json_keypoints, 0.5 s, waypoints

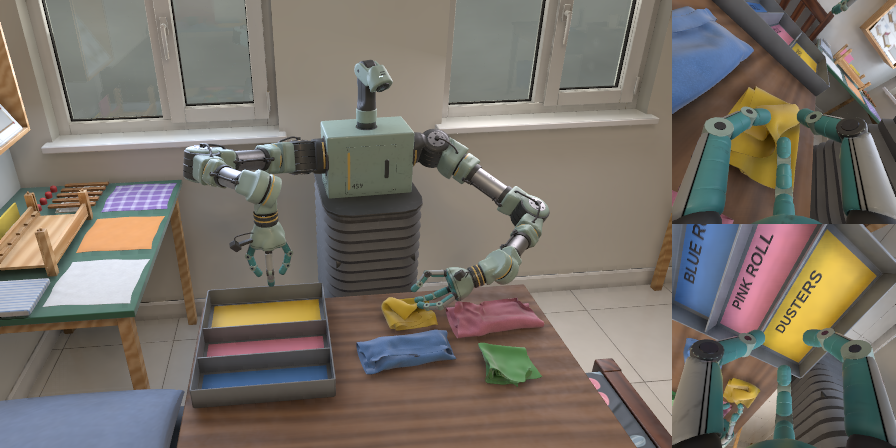R 495 -336 188, 0 0 -100, -100 1 0, 50, tips 0 -33 146, 29 16 147, -28 17 147. L 480 63 60, -1 -95 -32, -34 -29 89, 35, tips 0 26 147, 22 -13 146, -22 -13 147. Base. Camera 1727 -330 973, -88 12 -47, 14 99 -2
{"right": {"points": [494.7, -336.2, 308.3, 529.7, -336.3, 188.3, 459.9, -335.8, 188.3], "thumb": [0.0, -32.9, 146.3], "index": [28.6, 16.5, 146.6], "middle": [-28.3, 16.6, 146.7]}, "left": {"points": [481.4, 177.1, 97.9, 470.8, 55.1, 84.7, 489.9, 71.4, 35.2], "thumb": [0.0, 25.6, 146.6], "index": [22.3, -13.0, 146.3], "middle": [-22.3, -13.1, 146.5]}, "base": [0.0, 0.0, 0.000]}

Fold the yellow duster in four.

{"right": {"points": [494.7, -335.9, 308.4, 529.8, -336.1, 188.4, 459.8, -335.5, 188.4], "thumb": [0.0, -33.1, 146.3], "index": [28.9, 16.7, 146.5], "middle": [-28.3, 16.7, 146.6]}, "left": {"points": [438.4, 237.1, 191.6, 443.2, 127.2, 136.2, 436.5, 162.6, 93.6], "index": [22.9, -12.6, 146.7], "middle": [-22.3, -13.3, 146.5]}, "base": [0.0, 0.1, 0.000]}
